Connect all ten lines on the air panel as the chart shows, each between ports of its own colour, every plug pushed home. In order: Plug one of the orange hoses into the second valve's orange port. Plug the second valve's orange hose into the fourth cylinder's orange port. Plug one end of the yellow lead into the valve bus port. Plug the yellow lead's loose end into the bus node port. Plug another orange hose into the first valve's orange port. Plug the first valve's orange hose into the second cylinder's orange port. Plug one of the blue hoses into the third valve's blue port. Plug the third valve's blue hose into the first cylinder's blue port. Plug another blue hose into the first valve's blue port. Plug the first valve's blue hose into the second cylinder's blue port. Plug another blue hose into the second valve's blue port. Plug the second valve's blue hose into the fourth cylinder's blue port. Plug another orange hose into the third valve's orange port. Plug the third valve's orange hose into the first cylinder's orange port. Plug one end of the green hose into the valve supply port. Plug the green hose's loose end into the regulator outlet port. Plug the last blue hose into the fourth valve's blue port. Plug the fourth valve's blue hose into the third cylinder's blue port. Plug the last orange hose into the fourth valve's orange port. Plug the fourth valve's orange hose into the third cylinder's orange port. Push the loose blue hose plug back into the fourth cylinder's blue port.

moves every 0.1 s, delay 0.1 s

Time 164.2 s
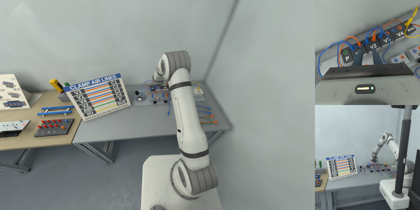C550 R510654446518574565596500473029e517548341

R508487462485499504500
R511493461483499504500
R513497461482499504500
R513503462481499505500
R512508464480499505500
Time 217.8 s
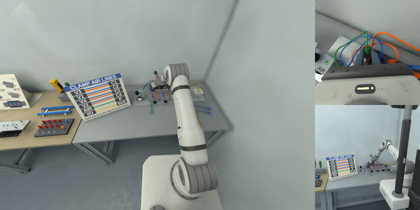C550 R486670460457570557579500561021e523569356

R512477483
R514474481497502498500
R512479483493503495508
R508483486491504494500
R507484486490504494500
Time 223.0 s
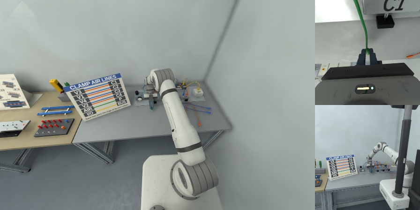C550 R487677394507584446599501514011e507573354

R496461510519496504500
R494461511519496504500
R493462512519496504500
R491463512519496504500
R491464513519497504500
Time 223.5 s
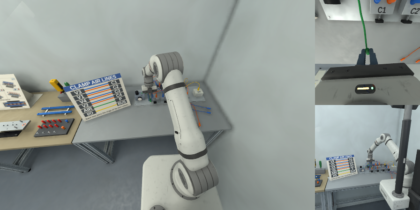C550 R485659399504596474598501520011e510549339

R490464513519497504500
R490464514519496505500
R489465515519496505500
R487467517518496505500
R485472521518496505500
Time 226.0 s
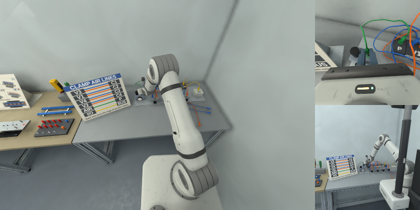C550 R463663435464563569589500546011e506553341

hold
R501504499502500501500
R502507499503500501500
R502507499
R500504500
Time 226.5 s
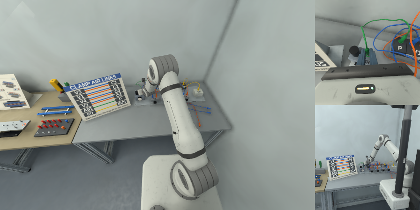C550 R463665435463562570589500547011e506554342

R500504500
R500506500
R500508500
R501510499
R501512499
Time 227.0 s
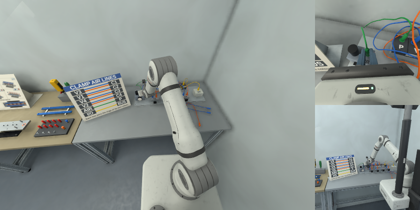C550 R463667435463560571588500547011e505556343

R500515500
R500515500
R500513500
R501505499
R501498499
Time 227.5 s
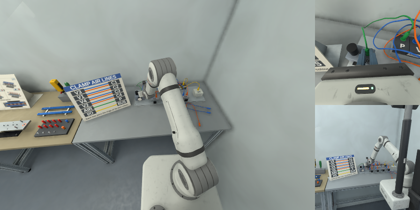C549 R463669436463559572589500546011e505558345

R501496499
hold
hold
hold
R501498499
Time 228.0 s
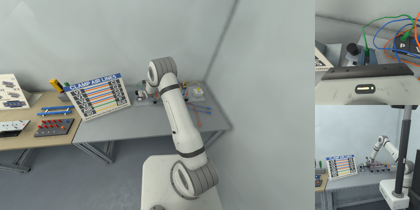C550 R463669435463561570588500547011e506557343

R501499499501500500510
hold
hold
R500500500
R500499498
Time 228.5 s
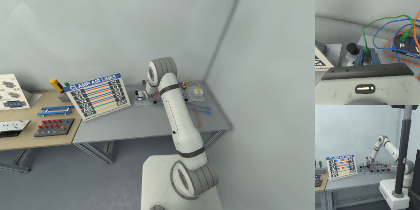C550 R463669435463561570588500547021e505557344

R505489489
R511479479499501500508
R515475474495502495500
R517476474490502490500
R521478476487501488500
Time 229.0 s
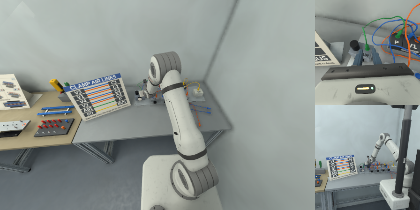C550 R467662428466564569589499545029e508548338

R528480479486501488500
R535484482484500489500
R539487485483498490500
R545490488483497491500
R548492491483497492500
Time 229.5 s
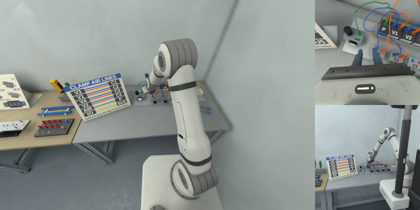C550 R480653418480583553589492546029e516535327

R551494493483496491500
R552495494483496490500
R554497495483495490500
R556498495484495490500
R557500495485494490500
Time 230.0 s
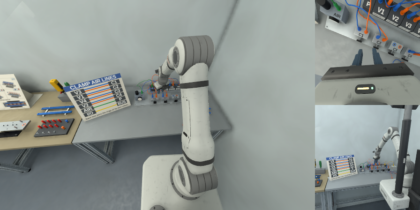C550 R509649413493597522583494555029e526534328

R558502495485494489500
R558504495485493489500
R558506495486492490500
R558508494488492490500
R558510494489491490500
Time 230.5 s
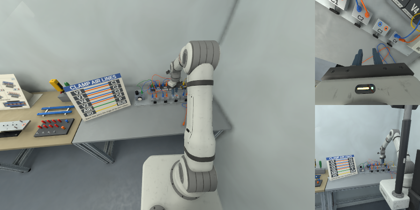C550 R535650411508600498576496565029e535540335

R557511494490491490500
R557513494490491490500
R556515494491490490500
R555517494492489491500
R554518493493489491500
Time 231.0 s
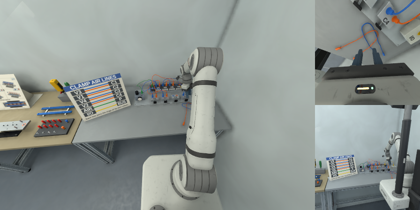C550 R568656408527594481562498579029e544547342

R554518493494489492500
R554519494495488492500
R553520494496488492500
R549521494497488493500
R544522494497488494500
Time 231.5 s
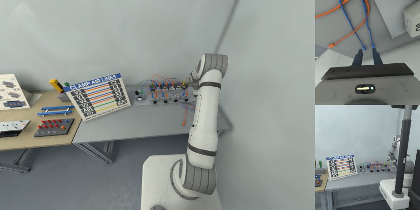C550 R596666404544587479544499590029e555555346

R532525495498490495500
R518526497499492496500
R507517499499495498500
R502506500
hold
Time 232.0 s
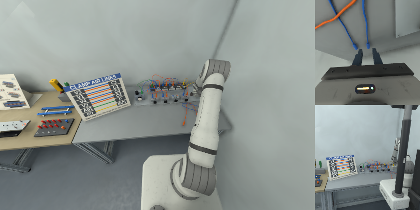C550 R610678402553583484529500596029e561561349

hold
R508504498498500494500
R515508496496501487500
R516511497496501485500
R512512498497500487500
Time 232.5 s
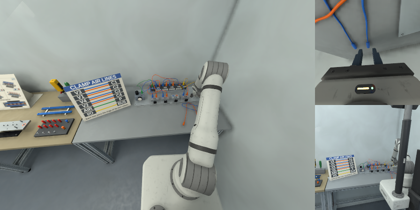C550 R614680402560577481529501596029e561565352

R508512498497500491500
R504511499498500494500
R501510500
R500509499
hold
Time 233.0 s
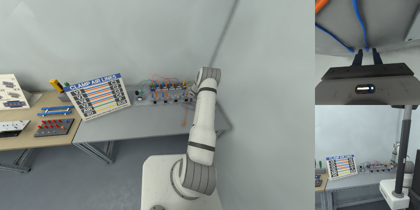C550 R617686401571567478530500596029e560574356

hold
R500500500500500500471
hold
hold
hold
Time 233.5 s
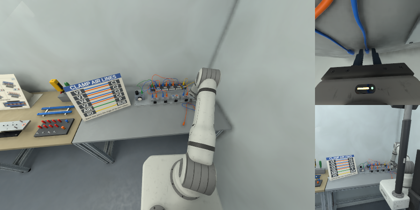C550 R617687401571567478530500596025e561575357

hold
hold
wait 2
R500484500
R500467499501501502500
R499453498502502505500
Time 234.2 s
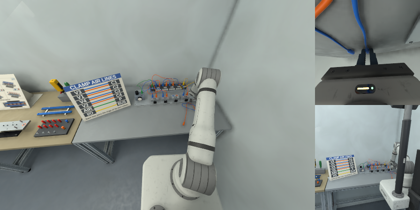C550 R617685401571567478529500596012e560574356

R498448496502502506500
R497445496502502507500
R496445495502503507500
R495445494502503507500
R495445493502503507500
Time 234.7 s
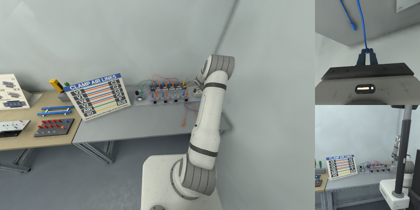C550 R616658399563575479533500594012e559553344

R495445492502503507500
R495445493502502507500
R494446493502502506500
R493445492502503506500
R494445492502503506500
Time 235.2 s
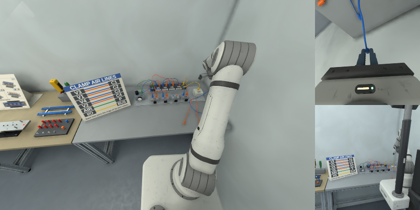C550 R613629396552583479537500593012e557537329

R494445492502503505500
R493446492502503505500
R492446491502503505500
R491446491502502505500
R491446491502502505500
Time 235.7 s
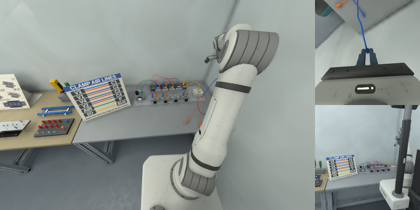C550 R610600392543588480542500591012e554528317

R489446490502503505500
R488446489502503504500
R486447488502503504500
R483449487502503504500
R478452484502502504500
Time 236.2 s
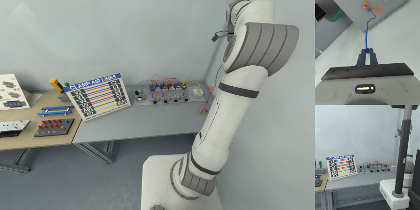C550 R604574387535592482545500589012e552523309

R472457480502502504500
R465465475502503504500
R460475472501503504500
R457487469501503503500
R455498468501503503500
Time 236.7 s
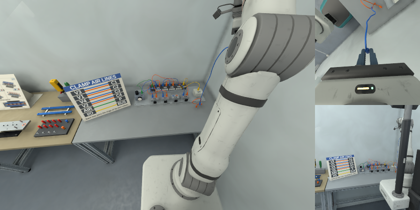C550 R590552377528595485549499587012e546518297

R456510469501503503500
R459522472501503503500
R465535477501502503500
R472543482501502503500
R479549490502503503500
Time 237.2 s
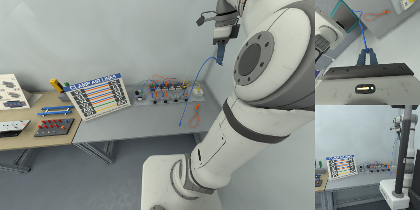C550 R566558360523596486554500584012e538514276

R483552498502503503500
R486550512501502502500
R488546525501502502500
R491539538501503501500
R493532545501503501500
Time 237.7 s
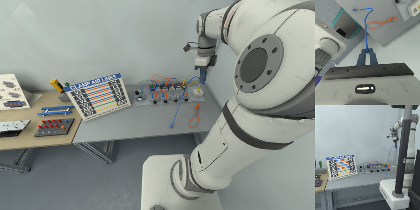C550 R557584362518597487558500582012e538514277

R494527549501502501500
R496525550501502501500
R496523551501503501500
R497521548
R498513531501501500500
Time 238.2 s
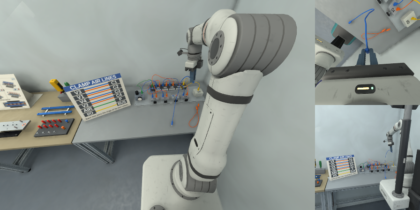C550 R553599387516598486562501579012e539520304

hold
hold
hold
hold
hold
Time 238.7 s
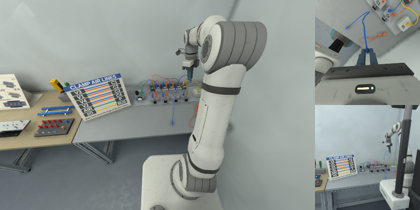C550 R553602395516598487563500578012e539523311

hold
R499510520505503505500
R498522541509506511500
R498528552511508514500
R498527551513508513500
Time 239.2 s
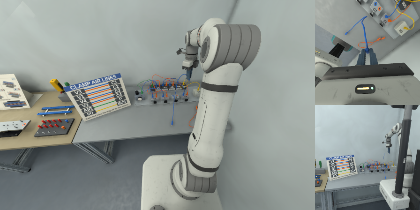C549 R553605400511599491565500576012e541526317

R497525549514508513500
R497526550515508513500
R497528551515508512500
R497528550515508511500
R497527549515508511500
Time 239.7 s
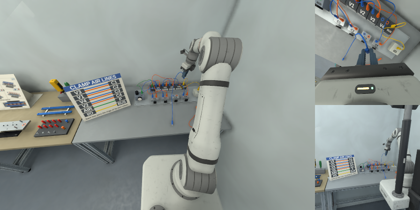C550 R551620426488598513575500566012e546537331

R497528548515508511500
R498531547516508511500
R498532546516508510500
R499534541515508509500
R499535534514507508500
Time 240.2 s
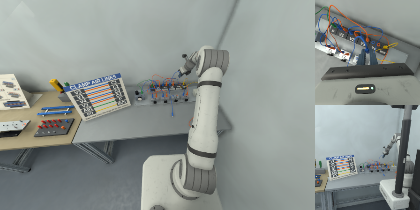C550 R549638454472586543584500554012e550550344

R499533523511505506500
R500530515507504503500
R500525509504502502500
R500520506
R501511503
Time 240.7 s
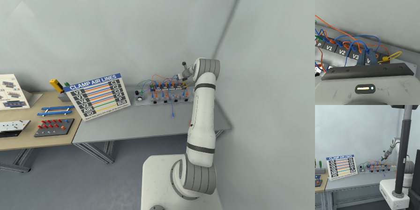C550 R548654465469575559589500546012e552562352

R500503501
hold
hold
hold
hold
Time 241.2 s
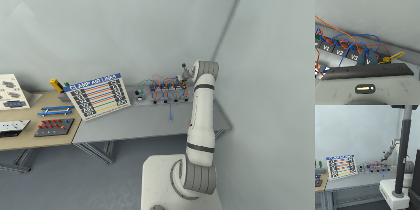C550 R549657466469575559589500546012e553565353

hold
hold
hold
hold
hold
